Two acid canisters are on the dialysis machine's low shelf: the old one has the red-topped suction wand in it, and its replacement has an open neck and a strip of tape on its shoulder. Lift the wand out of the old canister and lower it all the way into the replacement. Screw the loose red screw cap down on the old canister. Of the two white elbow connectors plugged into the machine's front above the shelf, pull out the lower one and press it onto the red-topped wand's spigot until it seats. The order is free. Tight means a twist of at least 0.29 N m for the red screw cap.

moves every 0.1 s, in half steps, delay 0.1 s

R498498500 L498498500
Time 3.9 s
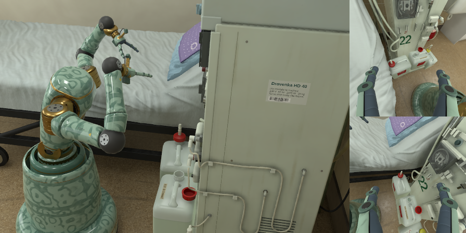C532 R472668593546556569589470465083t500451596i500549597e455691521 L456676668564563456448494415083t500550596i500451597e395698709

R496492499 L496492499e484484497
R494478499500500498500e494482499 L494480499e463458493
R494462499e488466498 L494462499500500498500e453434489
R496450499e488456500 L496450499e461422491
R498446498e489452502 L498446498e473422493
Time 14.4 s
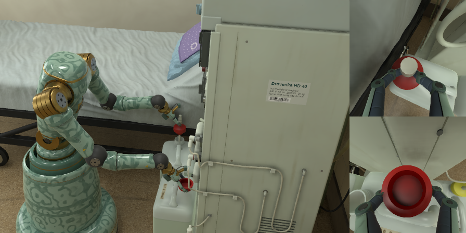C532 R518777571559580513507511401051t500468596i500530597e430739560 L513759664558579520528504404009t500510596i500490596e428739671

R465450493531504520500 L497396485e536484503
R467452492530506522500 L496394489e540480502
R467452492531506520500 L496392491e547476501
R467454492531506520500 L496394491e553472500
R467454492531504520500 L498396491
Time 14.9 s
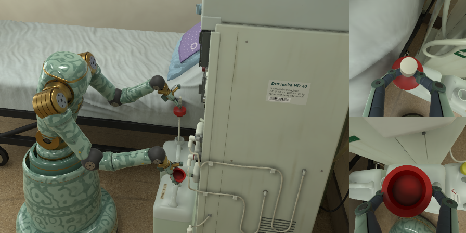C532 R509765569544583533497538408051t500468596i500530597e427740558 L512732661558578522528506404009t500510596i500490596e439733672

R467454492531504520500 L498396491
R467456492529506520500 L498398491e560456497
R469458492527506519500 L498402489500500498500e554426539
R476464495524504515500 L497422493e537412564
R482474497519502510500 L496444499e520424555
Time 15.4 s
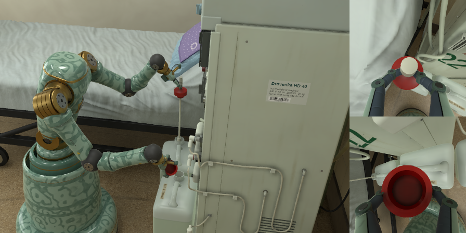C532 R501754568532579552485559421051t500468596i500530597e428739557 L512707659559577523528506404009t500510596i500490596e452717678

R488486498509500506500 L496470499e511454527
L498488498
hold
hold
hold
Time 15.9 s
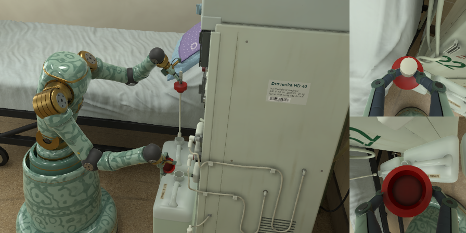C532 R500753567530578556484562423051t500468596i500530597e428739557 L512703659559578522528506404009t500510596i500490596e453712682

hold
R500500500
L496500497
R500500500
hold
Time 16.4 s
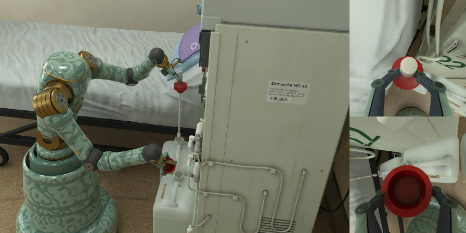C532 R500753568530578556484562423051t500468596i500530597e428739557 L512703658559578522528506404009t500510596i500490596e453712682

hold
R496494497507502505500 L497498473500504500500e509492494
R494492497517504509500 L498498445500508502500e521486486
R493488497524504515500 L499496420498512502500e531482475
R489486496527504517500 L500496406498514500500e535480466
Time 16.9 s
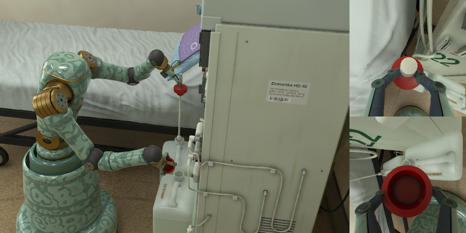C532 R499752567526573563478568430051t500468596i500530597e430738557 L512704648559578519523506403009t500510596i500490596e457709679

R489486494529506520500e509492483 L499496400498514500500e537482456
R489486494531506520500e505494474 L497498400496516501500e536486448
R489486496531504520500e505496474 L497498398496516501500e534492439
R489486496531504520500e504496478 L499498400498516500500e531494433
R489486496531506520500e502496480 L499498400498516500500e528496428
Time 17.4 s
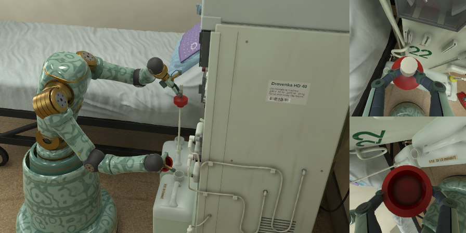C532 R497748566517557580461579452051t500468596i500530597e431737553 L512703621561579508509504400009t500510596i500490596e466706665

R489486496529506520500e500496480 L499500400498514502500e522496427
R489486496529506520500e497496481 L498504402498514502500e517496430
R489486496531506518500e497498481 L498516412498514500500
R488486498531506518500e497500483 L498552447
R488488498529504520500e497500485 L497588481498504500500
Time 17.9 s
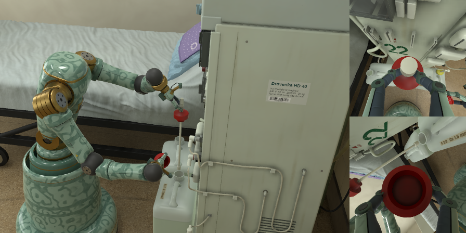C532 R494744565513536593445580477051t500468596i500530597e429737548 L512709598561579500497502400009t500510596i500490596e469707650

R490488498529504520500e495500485 L500606500
R490486498531506520500e492500486 L500608502
R488486498531506520500e490502488 L498608502
R488486498531504520500e490504490 L496608501
R488486498529504520500e488504490 L498608502
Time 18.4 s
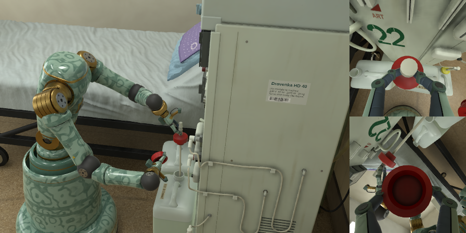C532 R491741565513511599430571501051t500468596i500530597e426738545 L512738598561579499497501400009t500510596i500490596e461720654

R488486498529506520500e485504491 L500608502
R488488498529506518500e483504493 L498608502
R488488498529504518500e485506495 L498604502
R490490498524504515500e488506500 L498586500e471532480
R494492499516504511500 L498568500e474530477
